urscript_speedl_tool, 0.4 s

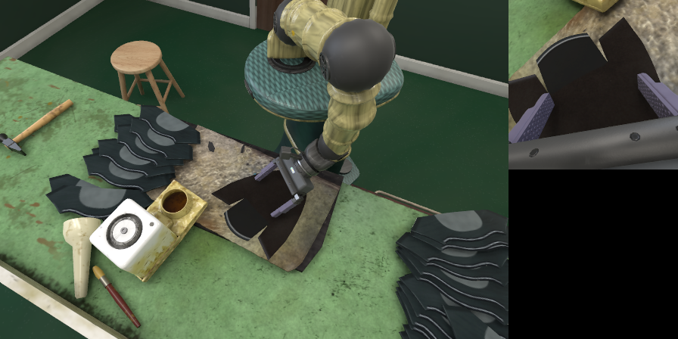R 39 708 384, -71 66 -26, -35 -1 93, 110. Camera 758, 0 84 55, 100 0 0

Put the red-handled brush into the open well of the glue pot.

speedl(in_tool([0.019, 0.001, -0.018, 0.00, 0.00, 0.00]), a=5)
rq_move(0)
